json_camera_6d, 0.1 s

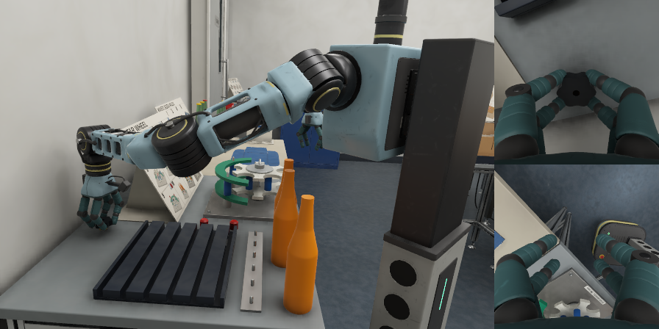R 258 -78 1360, 0 96 29, 76 19 -62, 45, tips 19 -31 131, 19 31 131, -19 31 131, -19 -31 131. L -378 149 895, -5 96 29, -36 25 -90, 21, tips 19 18 130, 19 -19 131, -19 -19 130, -19 19 130. Base. Camera 426, 4 -96 -29
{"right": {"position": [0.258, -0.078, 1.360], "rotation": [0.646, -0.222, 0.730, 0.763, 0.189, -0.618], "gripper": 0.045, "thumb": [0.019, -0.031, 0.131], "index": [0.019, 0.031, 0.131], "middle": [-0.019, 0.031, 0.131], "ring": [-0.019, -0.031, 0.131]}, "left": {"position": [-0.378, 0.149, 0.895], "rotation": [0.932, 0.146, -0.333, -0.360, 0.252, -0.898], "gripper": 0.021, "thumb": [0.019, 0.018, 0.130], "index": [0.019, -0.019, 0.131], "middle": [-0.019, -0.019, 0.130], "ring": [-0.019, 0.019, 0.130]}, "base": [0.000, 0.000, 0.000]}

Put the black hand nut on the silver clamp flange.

{"right": {"position": [0.259, -0.078, 1.359], "rotation": [0.646, -0.223, 0.730, 0.763, 0.190, -0.618], "gripper": 0.046, "thumb": [0.019, -0.031, 0.131], "index": [0.019, 0.031, 0.131], "middle": [-0.019, 0.031, 0.131], "ring": [-0.019, -0.032, 0.131]}, "left": {"position": [-0.315, 0.133, 0.887], "rotation": [0.969, 0.112, -0.222, -0.244, 0.275, -0.930], "gripper": 0.006, "thumb": [0.019, -0.007, 0.117], "index": [0.019, 0.018, 0.108], "middle": [-0.019, 0.017, 0.109], "ring": [-0.019, -0.018, 0.108]}, "base": [0.000, 0.000, 0.000]}
